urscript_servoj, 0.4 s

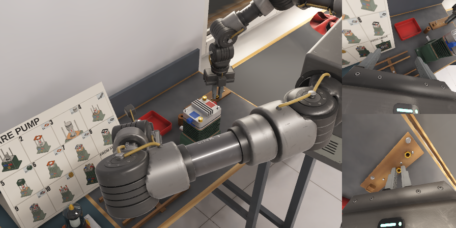R joints 80 19 -125 72 -51 2 8, 558 -226 25, 0 0 -100, -65 -76 0, 13. L joints 85 64 -114 118 -22 -16 -94, 519 280 196, 48 -46 -75, -69 -72 0, 94. Torso joints 850. Camera -101 934 1128, 45 -59 -67, -79 -61 0
servoj([1.4044, 0.3239, -2.1900, 1.2638, -0.8838, 0.0360, 0.1457]) # right
rq_move(226) # right
servoj([1.4922, 1.1147, -1.9921, 2.0584, -0.3902, -0.2737, -1.6467]) # left
rq_move(37) # left
set_torso([0.850])

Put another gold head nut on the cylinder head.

servoj([1.4312, 0.3321, -2.1904, 1.3008, -0.8960, 0.0360, 0.1310]) # right
rq_move(234) # right
